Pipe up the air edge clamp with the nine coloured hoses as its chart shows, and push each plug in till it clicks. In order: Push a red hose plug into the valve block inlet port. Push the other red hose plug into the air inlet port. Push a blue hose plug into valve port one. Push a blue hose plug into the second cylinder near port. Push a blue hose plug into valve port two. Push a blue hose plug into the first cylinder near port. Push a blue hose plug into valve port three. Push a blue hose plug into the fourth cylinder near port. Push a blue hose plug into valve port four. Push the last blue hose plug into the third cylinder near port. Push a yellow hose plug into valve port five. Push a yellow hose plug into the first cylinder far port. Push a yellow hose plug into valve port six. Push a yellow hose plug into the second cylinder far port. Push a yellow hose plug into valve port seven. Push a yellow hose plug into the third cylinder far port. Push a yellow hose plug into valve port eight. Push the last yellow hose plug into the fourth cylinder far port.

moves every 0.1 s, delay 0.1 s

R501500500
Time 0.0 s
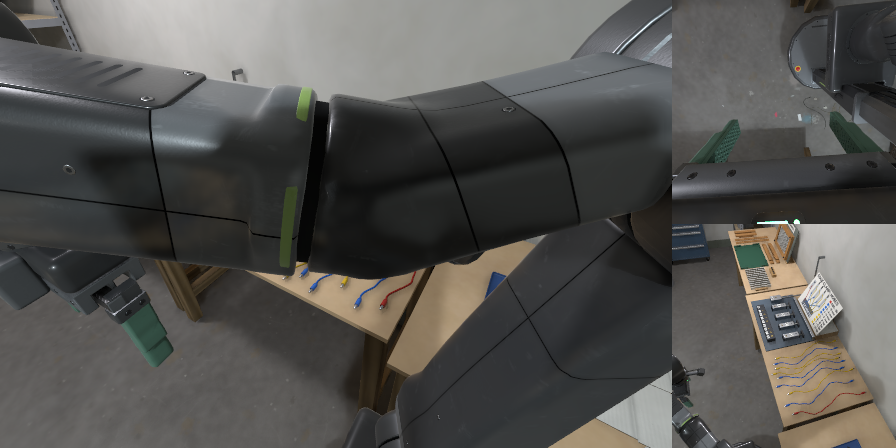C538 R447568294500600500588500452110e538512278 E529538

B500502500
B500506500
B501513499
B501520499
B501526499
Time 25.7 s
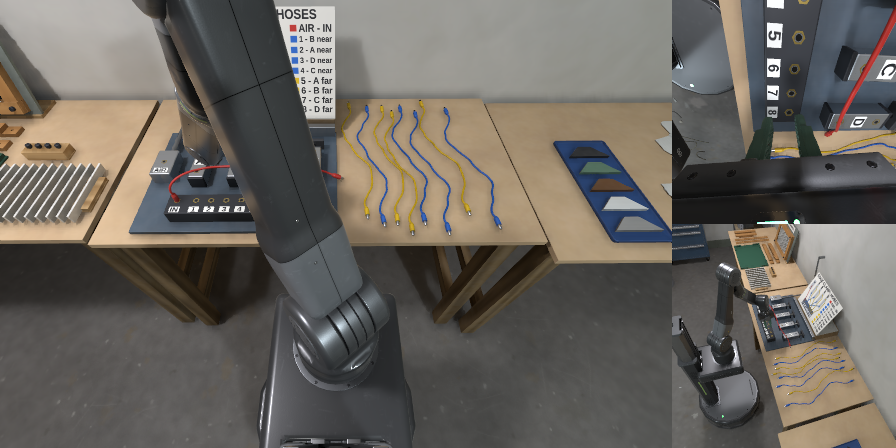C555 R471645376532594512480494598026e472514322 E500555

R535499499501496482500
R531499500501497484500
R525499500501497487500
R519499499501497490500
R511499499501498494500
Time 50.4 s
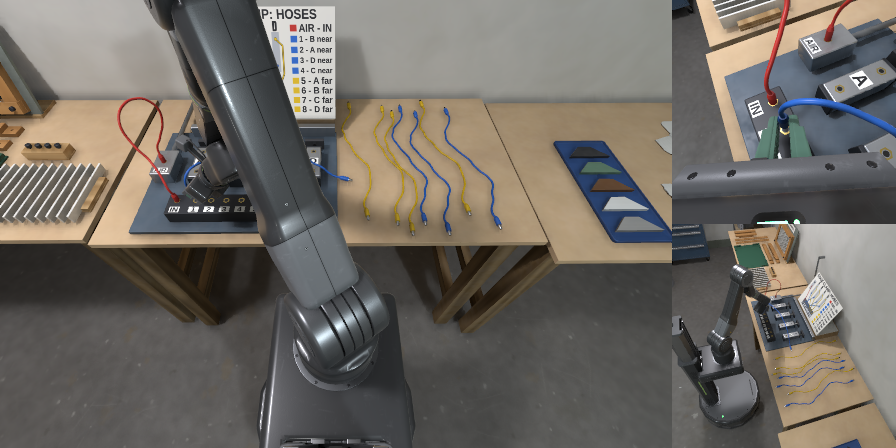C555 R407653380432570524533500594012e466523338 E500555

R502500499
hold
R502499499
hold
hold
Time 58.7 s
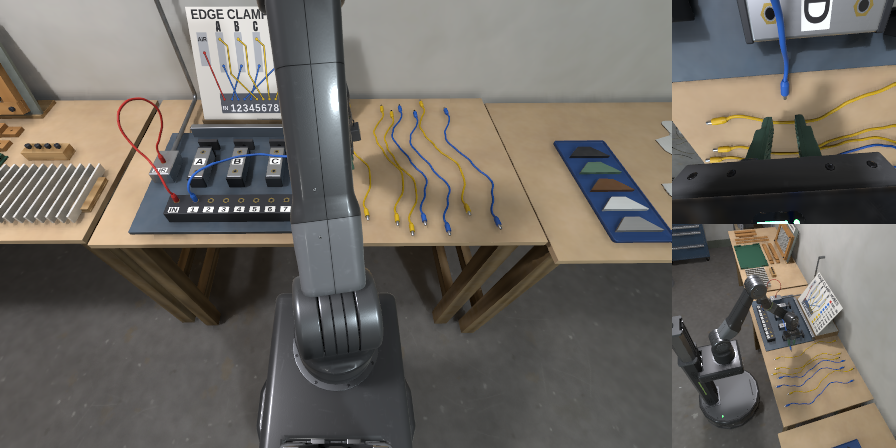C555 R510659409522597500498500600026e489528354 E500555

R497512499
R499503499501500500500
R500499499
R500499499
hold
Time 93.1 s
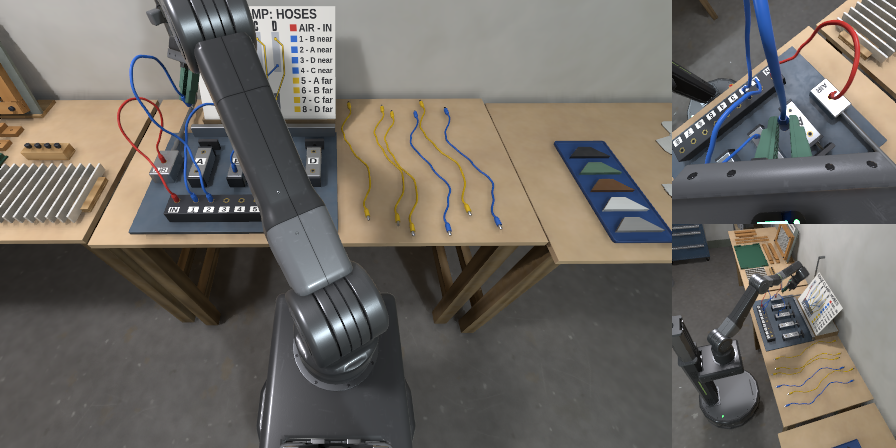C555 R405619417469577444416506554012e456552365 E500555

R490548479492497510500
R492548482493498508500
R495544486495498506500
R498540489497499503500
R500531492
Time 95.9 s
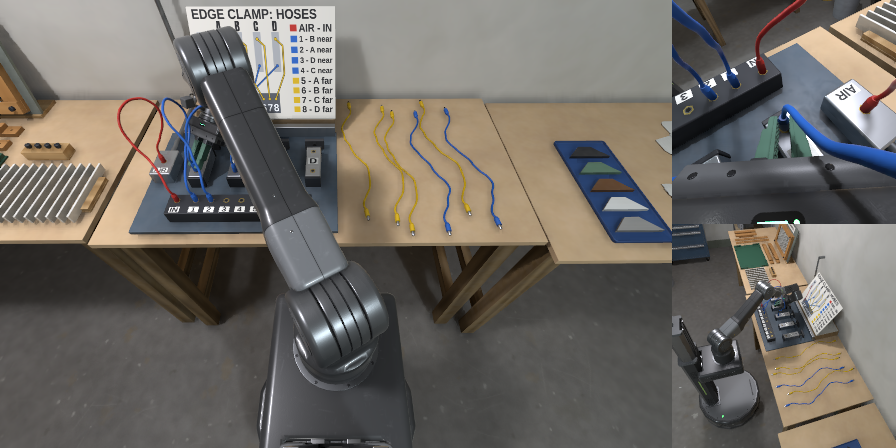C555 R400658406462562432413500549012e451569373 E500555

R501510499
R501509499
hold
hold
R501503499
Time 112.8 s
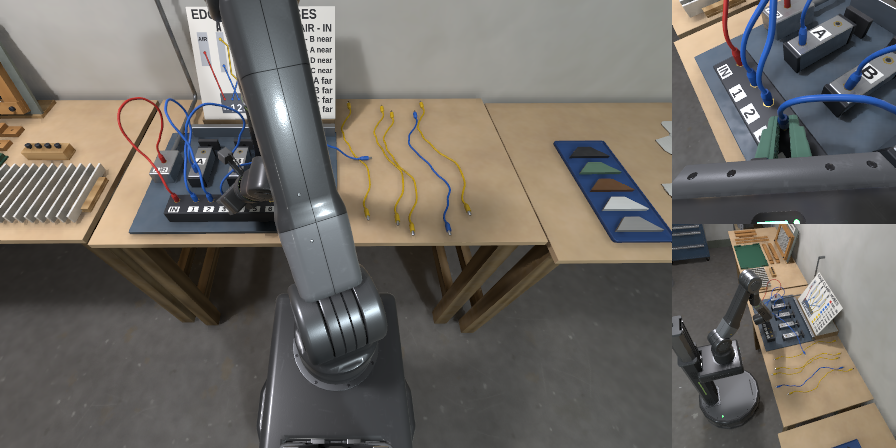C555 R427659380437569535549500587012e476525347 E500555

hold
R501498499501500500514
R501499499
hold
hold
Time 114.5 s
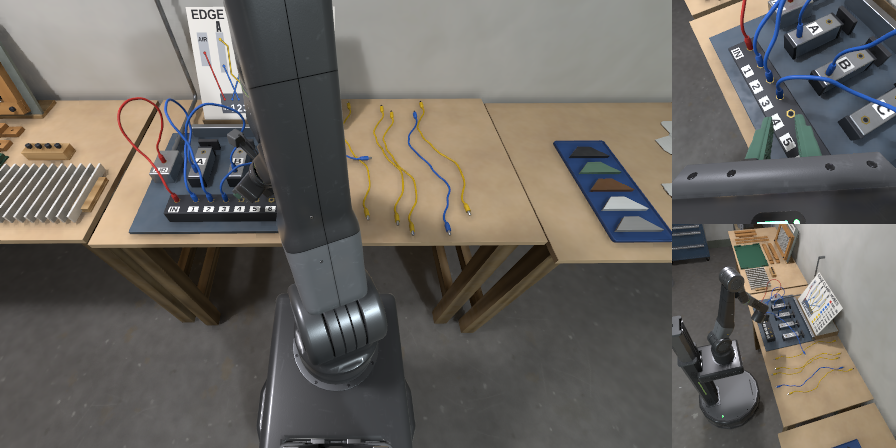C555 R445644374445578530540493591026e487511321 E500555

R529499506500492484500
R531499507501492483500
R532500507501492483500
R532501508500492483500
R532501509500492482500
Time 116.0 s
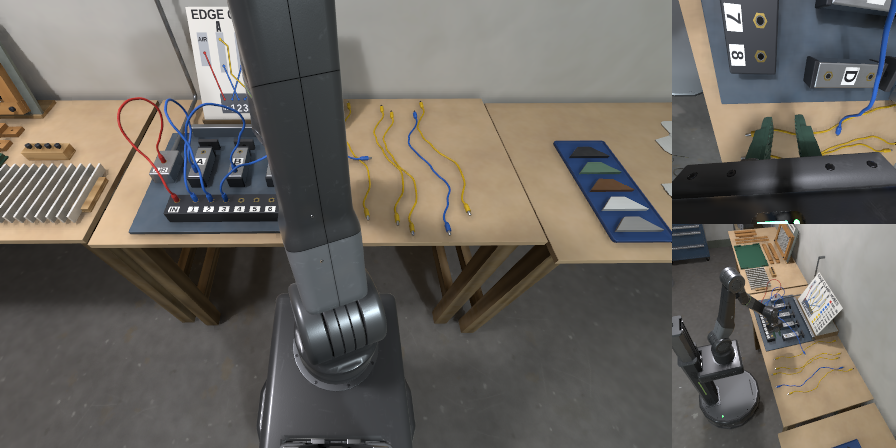C555 R496645388520596520478484596026e487513325 E500555

R532500510500491483500
R532500510500491483500
R532500510501491483500
R530499509501492484500
R527499508500493485500
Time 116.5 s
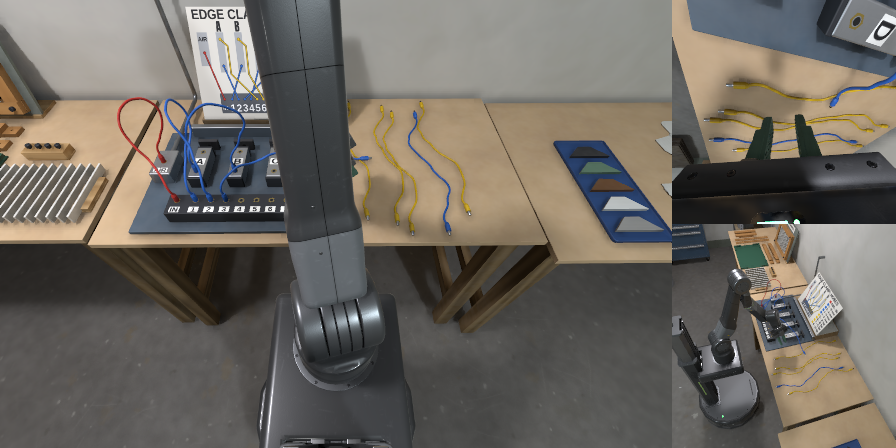C555 R514645394547585526458495591026e489516334 E500555

R522499507500494487500
R516499506501495491500
R509499503501497495500
R503499500
hold
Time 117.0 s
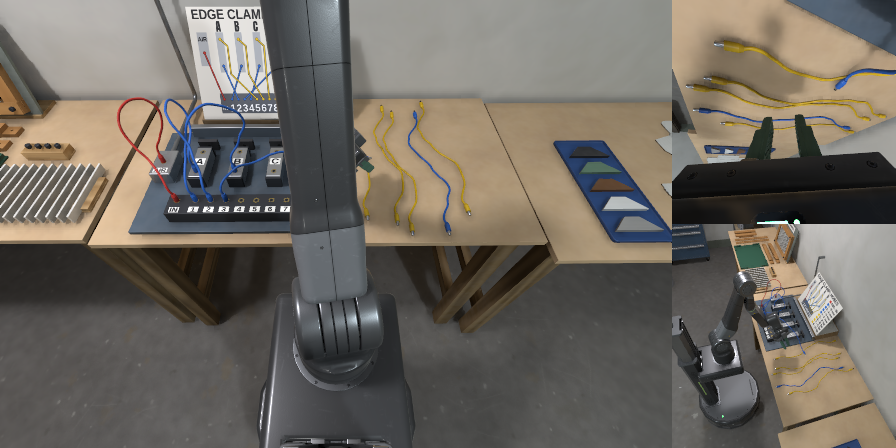C555 R520645396554579530452500588026e491518338 E500555

hold
R501502509500502500500
R502504521500505499500
R503507533500508498500
R503508540501510498500
R504509543501511498500
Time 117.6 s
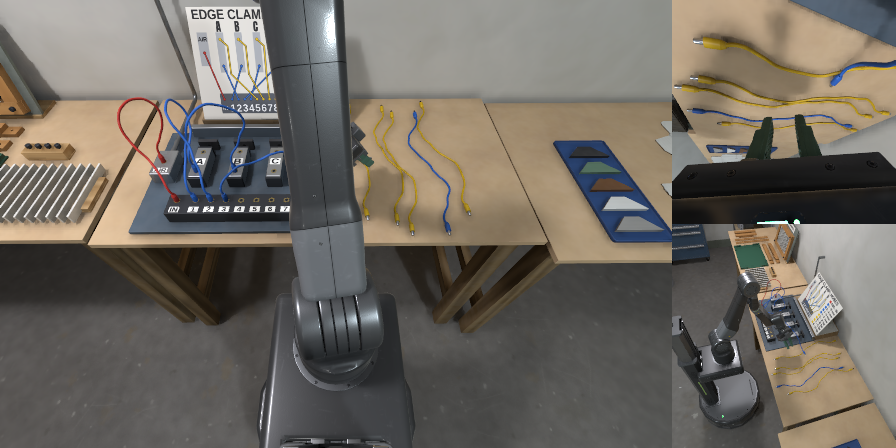C555 R521647407558578525460500592026e488524349 E500555

R504510543501510498500
R504513542501510498500
R503516539501509498500
R502521528501507499500
R501524515501504499500
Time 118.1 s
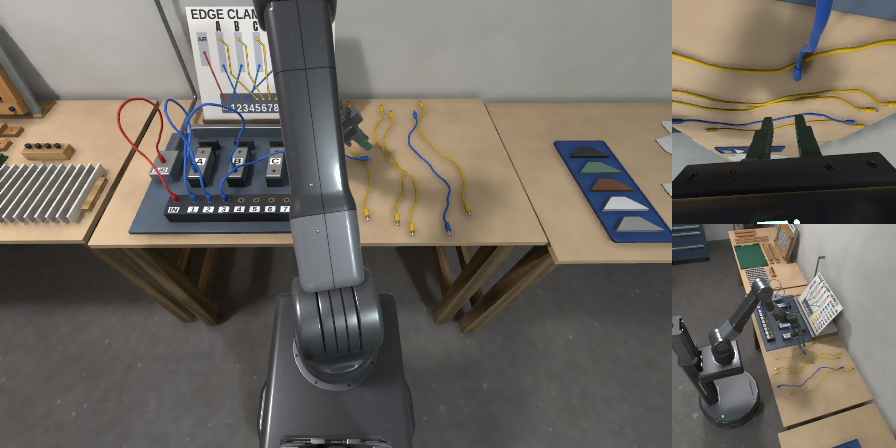C555 R522655429564576514478500598026e486540366 E500555

R500523505
R500518501
R500509500
R500502499
hold
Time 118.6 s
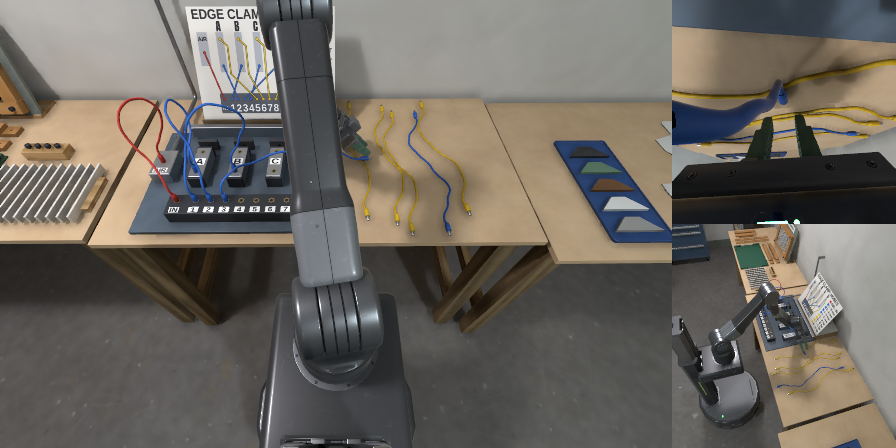C555 R522664432565575513480500598026e485546371 E500555

hold
R500503499499500504500
R500506499498499507500
R500508500498498510500
R499509500498497512500
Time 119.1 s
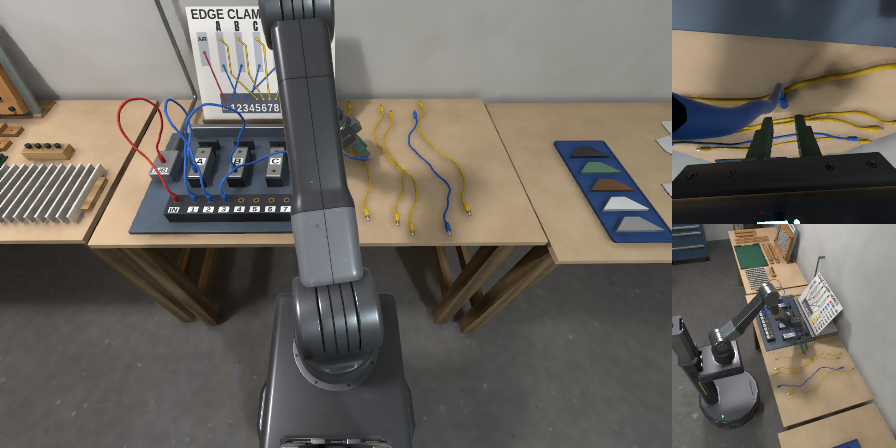C555 R522666432558581512479501598026e487545371 E500555

R499509499498498512500
R500509498498498510500
R499511499498499507500
R499511499
R499507499500500501500
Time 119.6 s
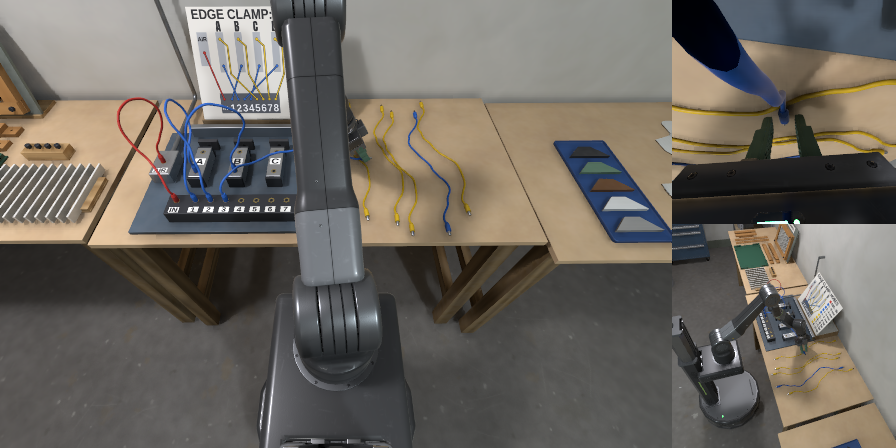C555 R522671432545589511476500597026e490546372 E500555

R500503498
R500504499500500501474
hold
R500504498500500500500
hold
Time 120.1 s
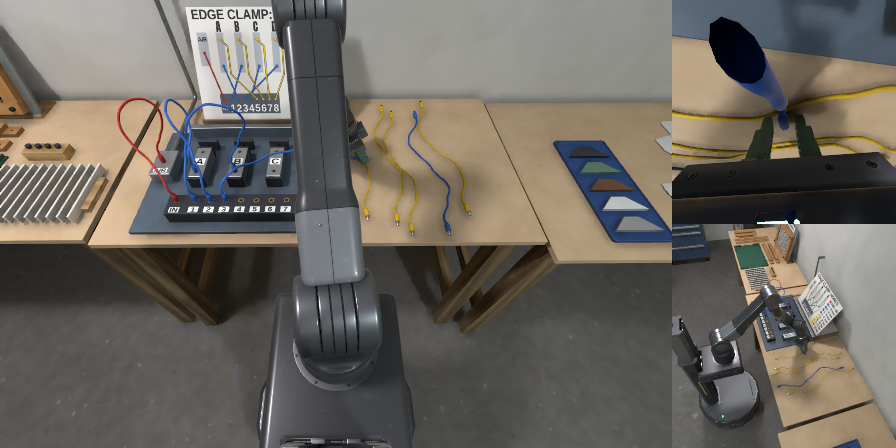C555 R522672432545589510476501597012e490546372 E500555

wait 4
R499504501501500501515
R499504501501500501514
hold
hold
hold
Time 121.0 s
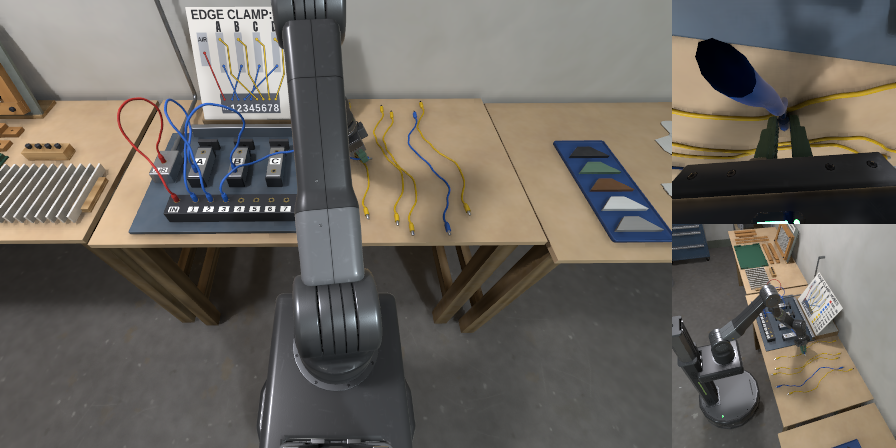C555 R521672432544589511476500597026e490546372 E500555

hold
hold
hold
R501502497
R502494497
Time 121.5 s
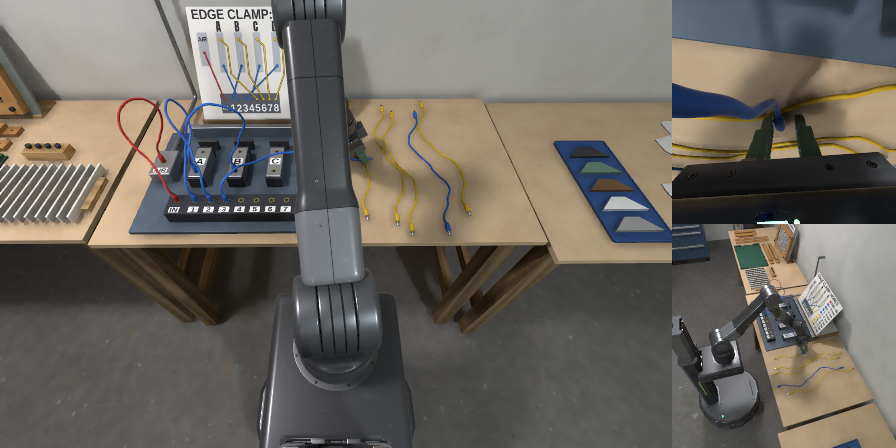C555 R521672432544589511475500597026e490546372 E500555

R503485498
R502479499
R502481499
R501489500
hold
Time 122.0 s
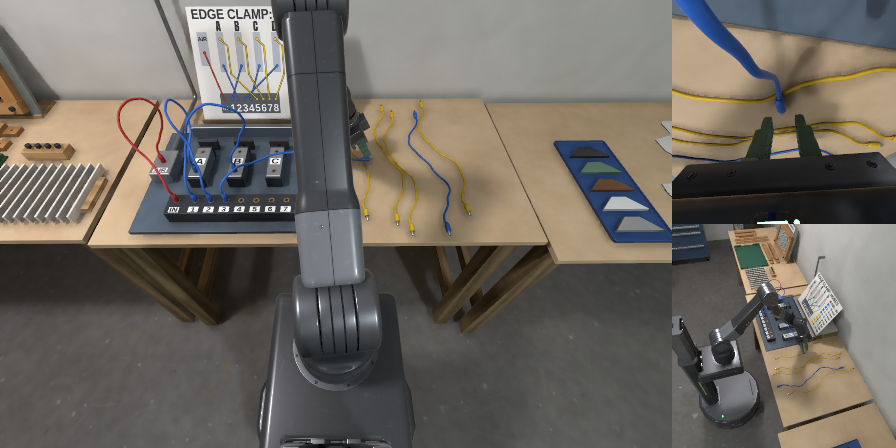C555 R522664432544589511476500597026e491541368 E500555

hold
hold
R501507497499498502500
R501515496499497504500
R501517496499497503500
R499513497
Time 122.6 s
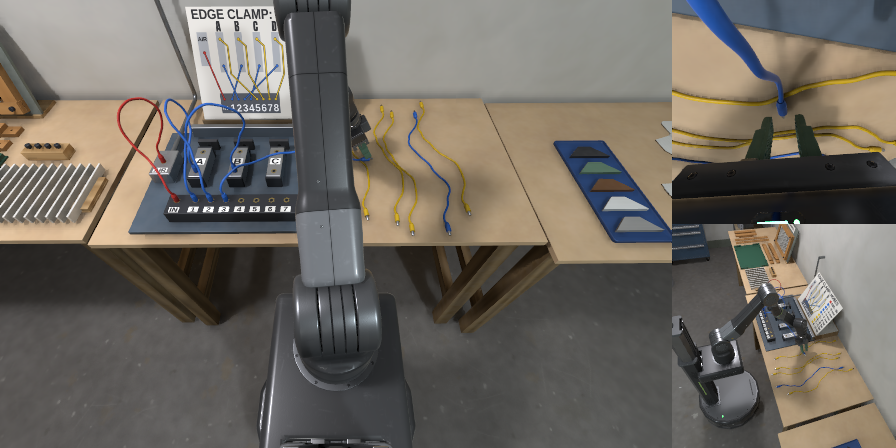C555 R523669431540591511472500596026e492543370 E500555

R498508498
R499503499
hold
R500499499500500501474
hold
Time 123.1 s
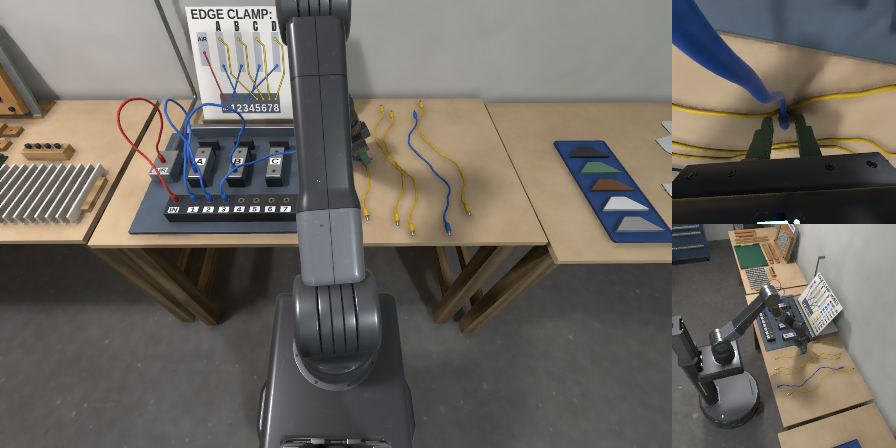C555 R522672431540591511472500596026e491544371 E500555

hold
hold
R500500499
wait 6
R501487499
R501473499500500501500
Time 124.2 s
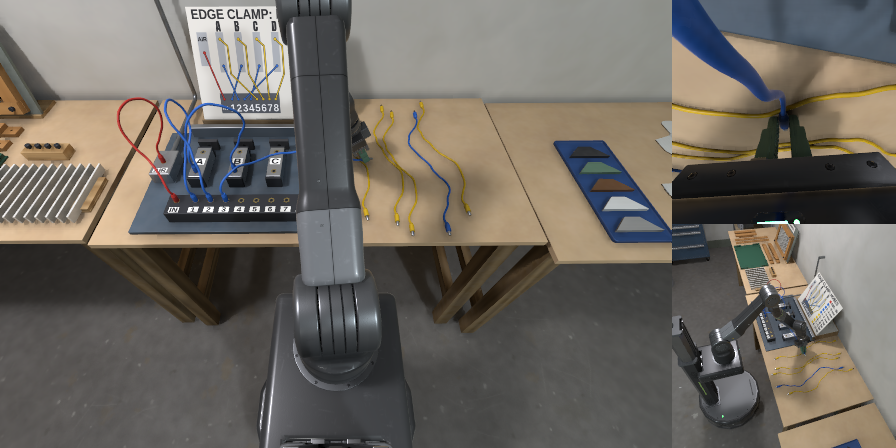C555 R522671430540591511472500596012e492543370 E500555

R500464498498499506500
R498462498495498513500
R496462498493497517500
R493463497492496518500
R489460496492494517500
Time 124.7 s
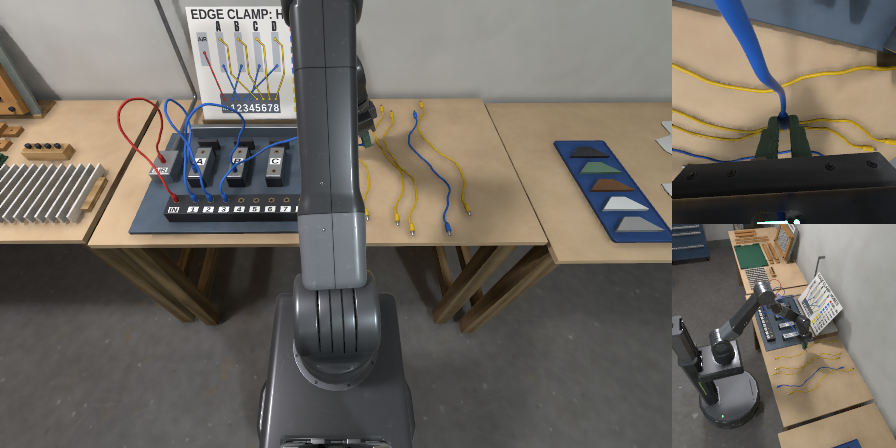C555 R521652430521598505468502595012e497532359 E500555

R487455495493493517500
R481454494493492516500
R476457494492491515500
R473468495491490515500
R474479496491491516500
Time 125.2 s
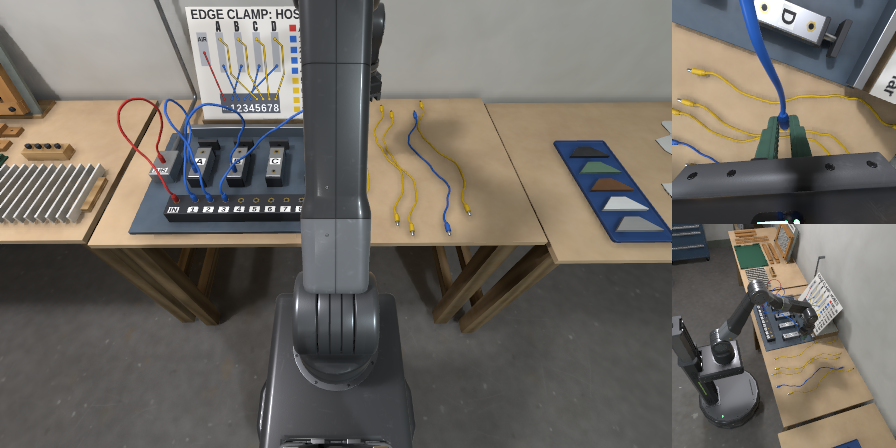C555 R512630428493600493454503589012e499527353 E500555

R477488497490493516500
R480493498489494516500
R483497498489495516500
R485499497490496516500
R485500496490496516500
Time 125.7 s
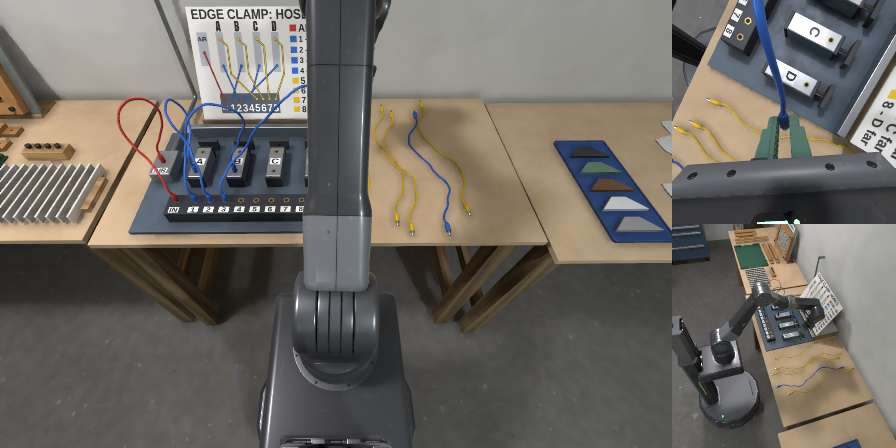C555 R500626426465589471442504581012e502533360 E500555

R485501495489496516500
R485504493489497516500
R484506490489497516500
R482512483490497516500
R479518477490498515500
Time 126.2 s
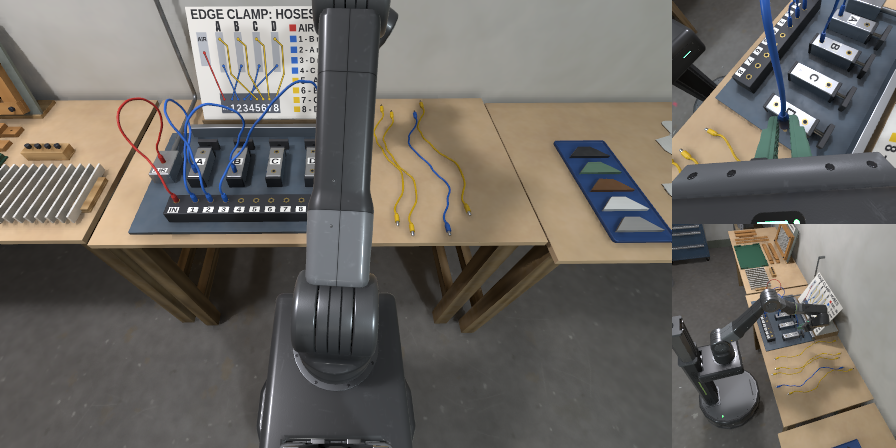C555 R492628423446570454437502577012e505543370 E500555

R478526471492499511500
R479533468495499507500
R485536472498499504500
R491535481499499502500
R497530489
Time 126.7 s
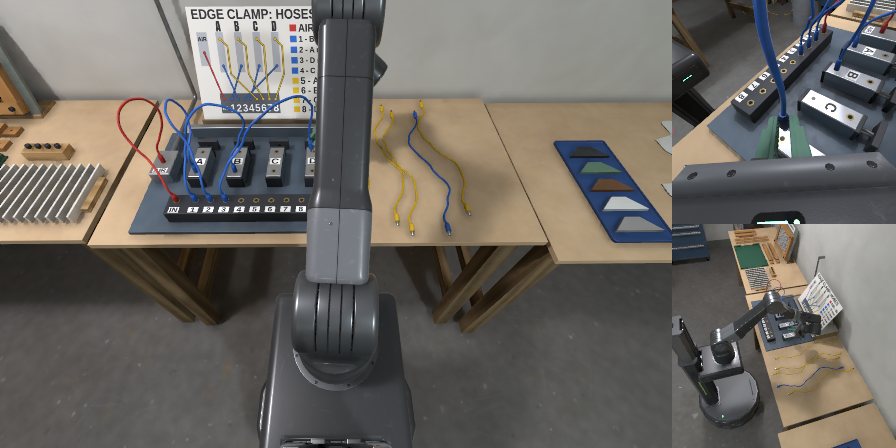C555 R482646408437555446435500576012e503548374 E500555

R499522493500500500500
R500512496
hold
hold
hold
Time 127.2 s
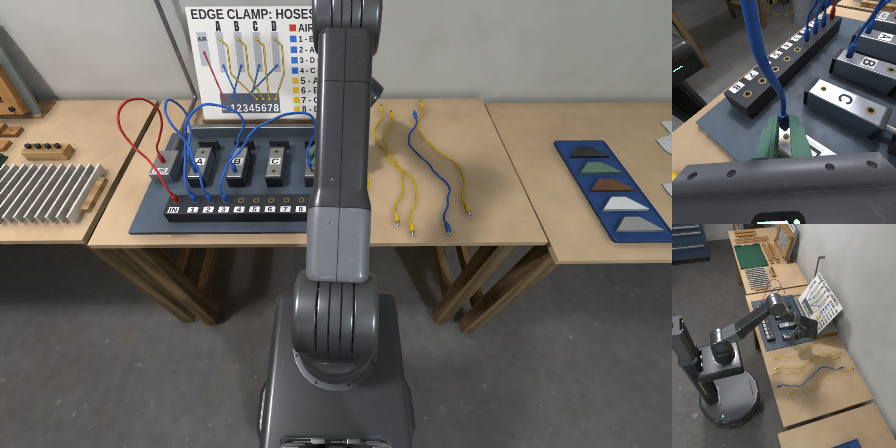C555 R482652406437555446435500576012e503551376 E500555

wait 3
R500499500
hold
R500499499
hold
hold
R500503499
R500507499
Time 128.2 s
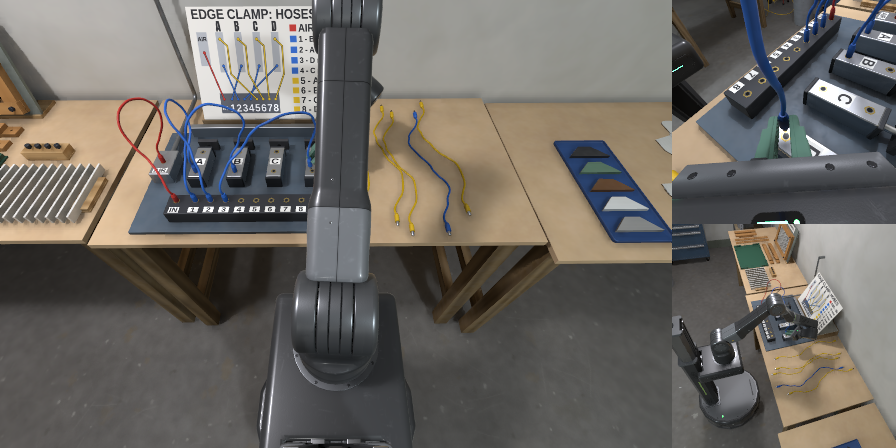C555 R482653407437555446435500576012e503551376 E500555

R500510499
R500510499
R500506499
hold
hold
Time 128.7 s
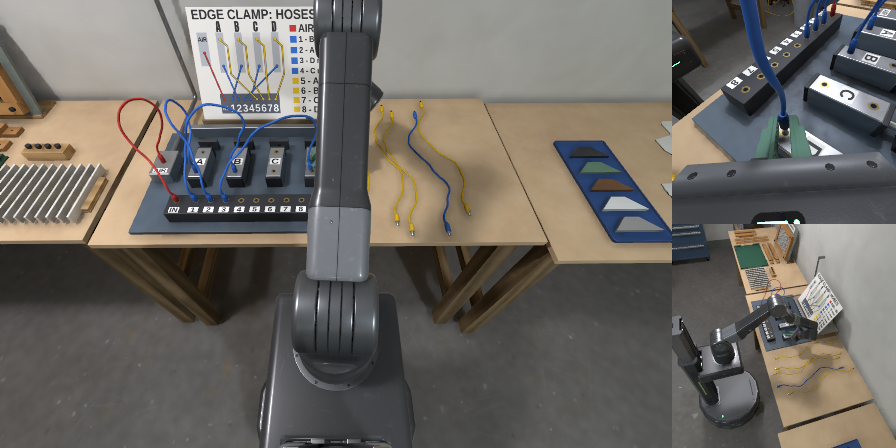C555 R482655407436554445434500576012e504554378 E500555

R500500499
R500496499
hold
R500497498
hold
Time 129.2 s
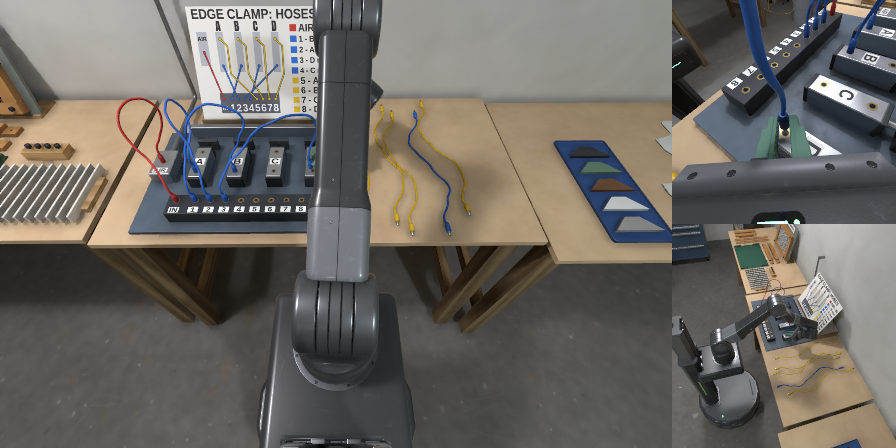C555 R482654406437555446435500576012e503552377 E500555

hold
R502498501
R503499502
R502503502
R500507500
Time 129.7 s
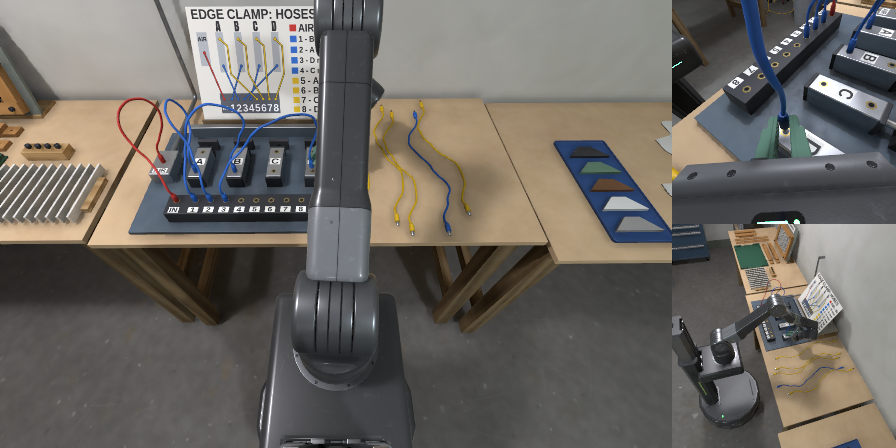C555 R483655407437555445435500576012e504553377 E500555

R500506499
hold
hold
hold
R500504499
R500507499
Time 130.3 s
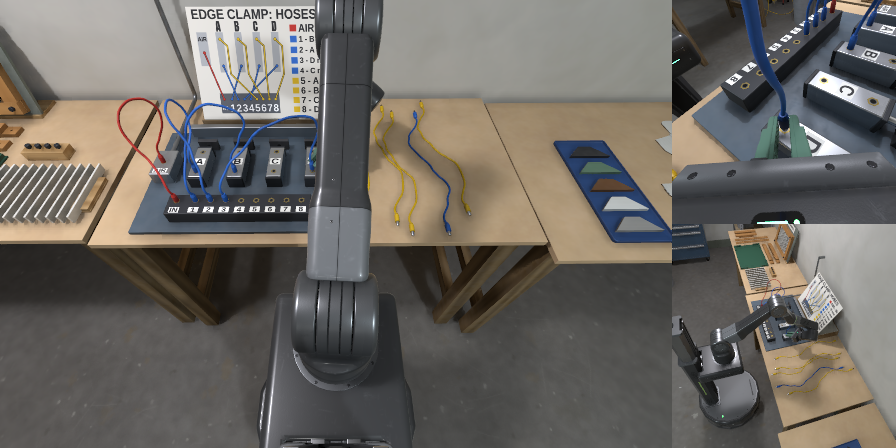C555 R483657408437555446435500576012e504554379 E500555

R500508499
R500508499
R500509499
R500508499
R500508499
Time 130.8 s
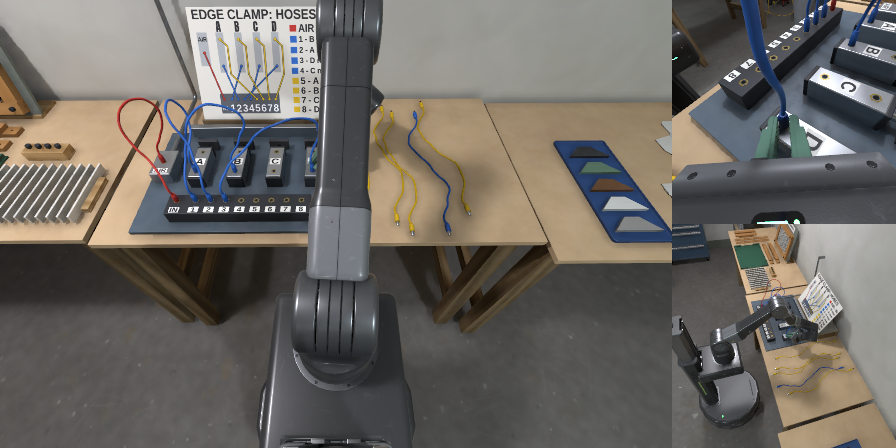C555 R483659408436554445435500576013e504557380 E500555

hold
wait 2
R500501499
R500498499
R500497499
hold
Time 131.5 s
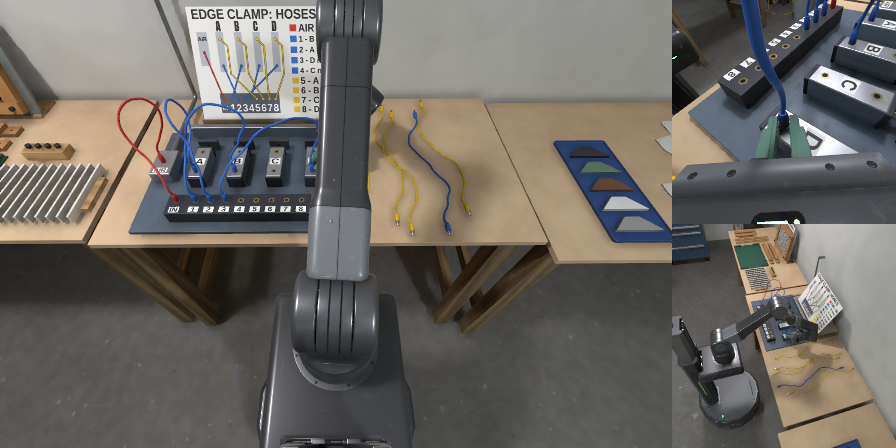C555 R483659407437555446435500576012e504556379 E500555

hold
R500498499500500501515
R500499499500500501514
hold
hold
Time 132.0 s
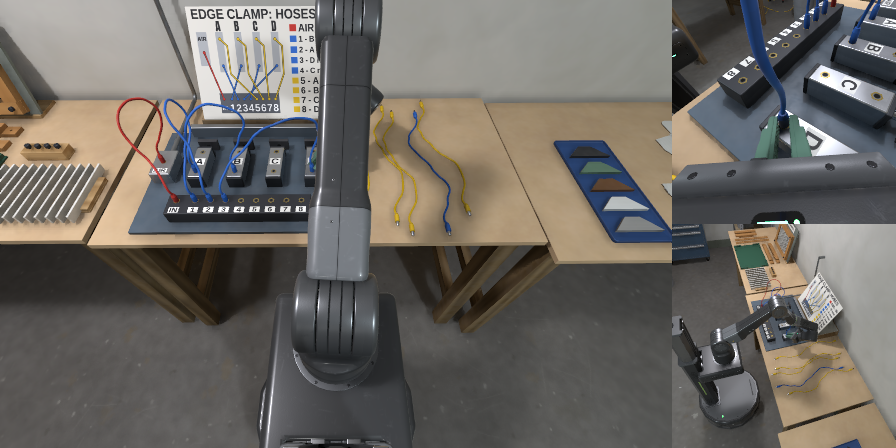C555 R483659407437556446435500576027e504555379 E500555

hold
hold
hold
hold
R508492506
R518483514500501499500
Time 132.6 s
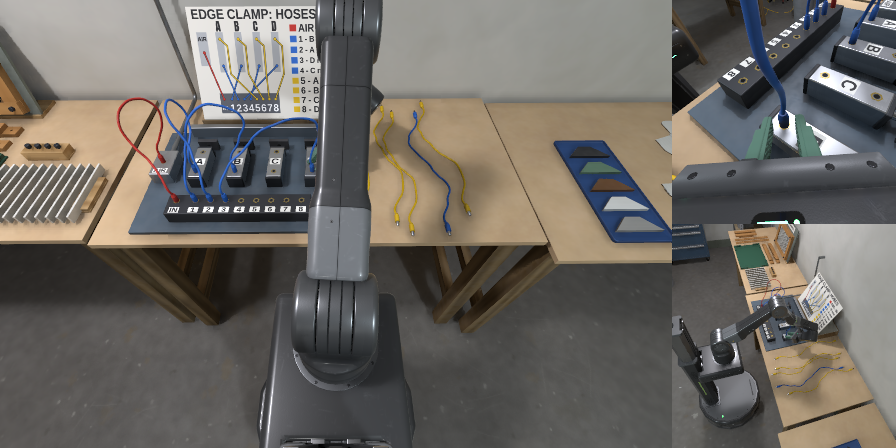C555 R484658408437555446435500576026e505556379 E500555

R526473520499503496500
R529468521497505493500
R530472516496508490500
R528480508495510487500
R526486502494511485500
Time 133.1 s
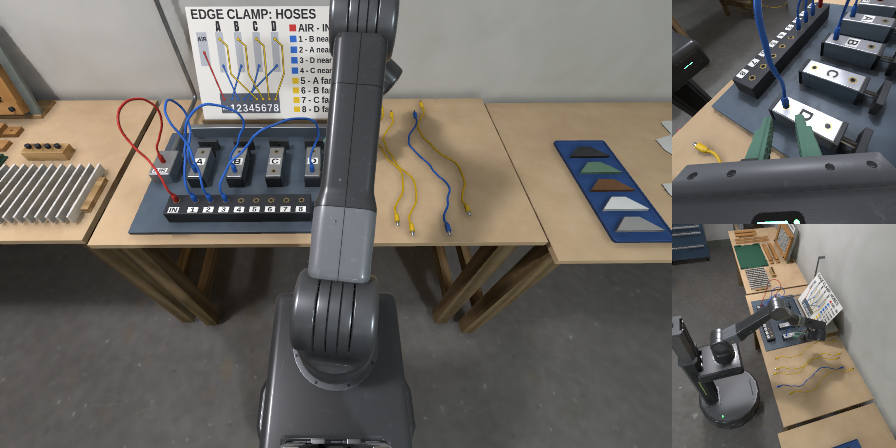C555 R498645417439561449443511581026e511551376 E500555

R524489500494511485500
R524491499495511485500
R524492499495511485500
R524492498494511485500
R524493497494511485500
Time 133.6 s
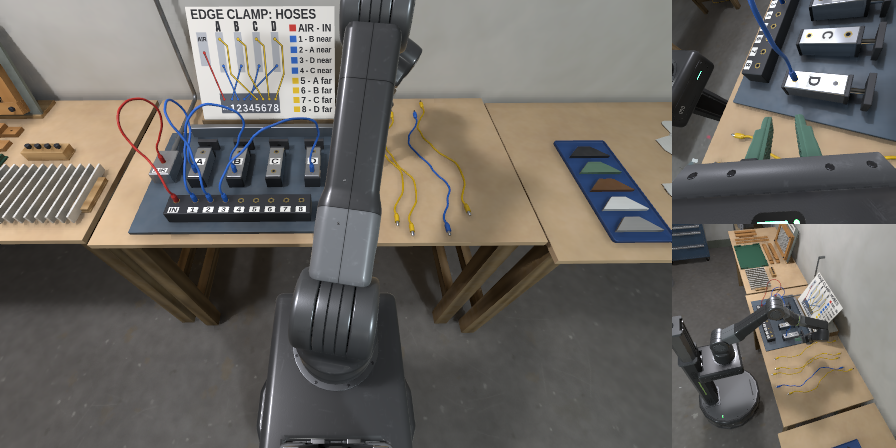C555 R511640418447571454467532589026e514546371 E500555

R523493496495511485500
R523493495495511485500
R523495494494511485500
R523497493494512485500
R522497491495511484500
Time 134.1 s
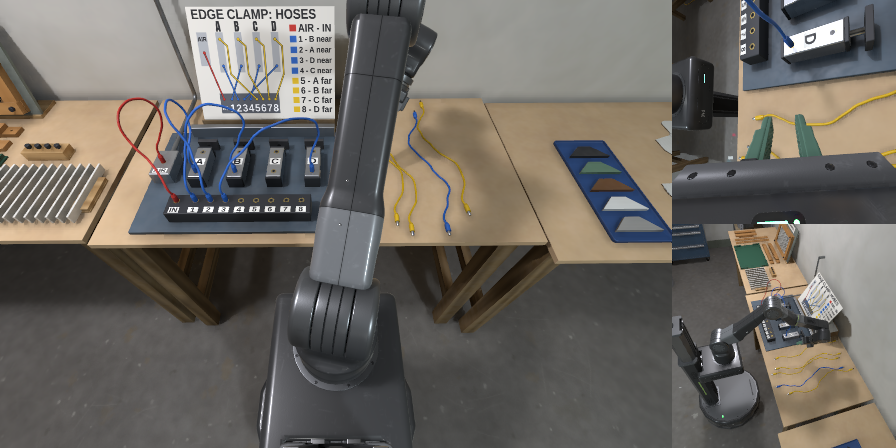C555 R525637416460580456501548588026e517542367 E500555

R522498489495511484500
R521500488494511485500
R522501486494511485500
R522501485495511485500
R522502483495511485500
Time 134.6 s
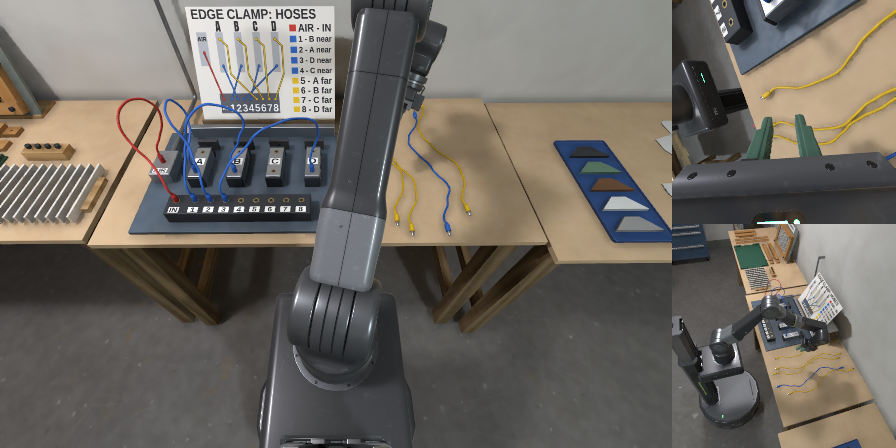C555 R537637409474585455533552579026e518539364 E500555

R521503481494511485500
R520504480494511485500
R520505479495511485500
R521506478495511485500
R521507476494511485500
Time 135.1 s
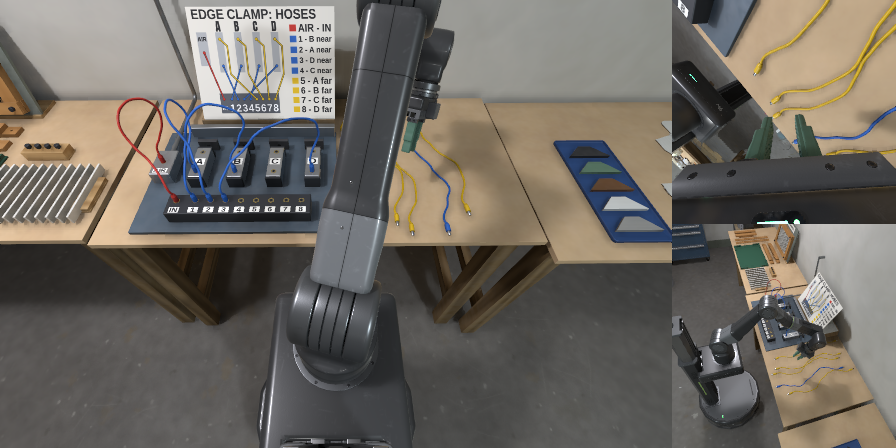C555 R548639400487586451559547566026e520536361 E500555

R520508475494511484500
R519509474494511484500
R519510472494511485500
R520510472494511485500
R520510473495511485500
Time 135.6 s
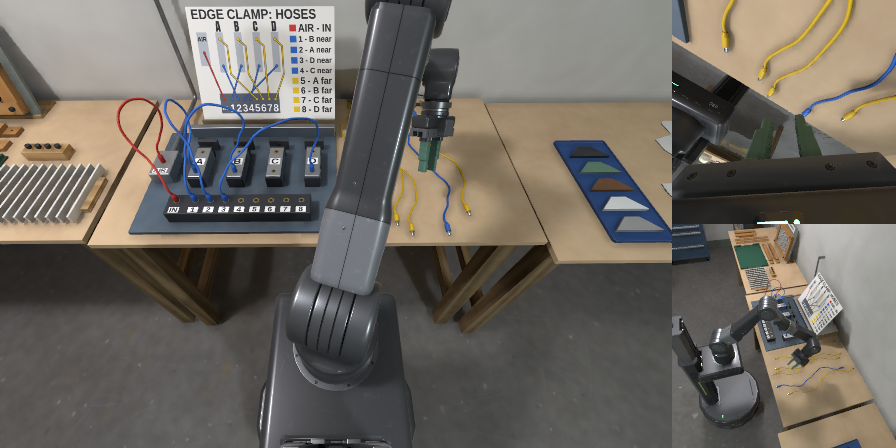C555 R560645385500581442584531544026e523536360 E500555

R519511473495511485500
R519512472494511485500
R519514472494511485500
R518516473495511485500
R515520476495509487500
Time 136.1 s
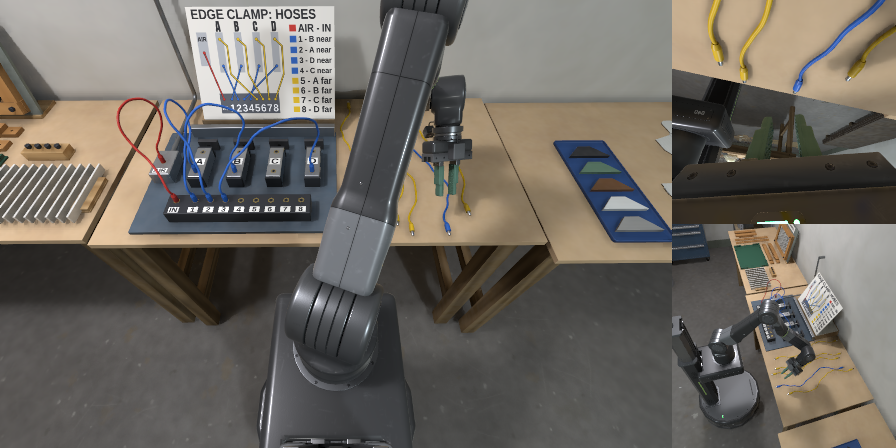C555 R571653371508574433597509522026e529540361 E500555

R511523482496507490500
R506524490498504494500
R502521496
R499512499
hold
